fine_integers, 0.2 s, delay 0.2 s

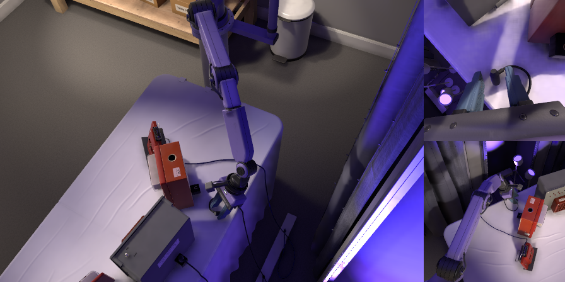R 592 335 44, 40 -26 -88, -55 -83 -1, 36. Camera 999 625 1275, -43 -30 -85, -48 88 -7
59163,33464,4363,27944,-8411,7183,3618

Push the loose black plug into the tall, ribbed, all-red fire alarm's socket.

59359,33336,2615,27953,-8416,7203,3618
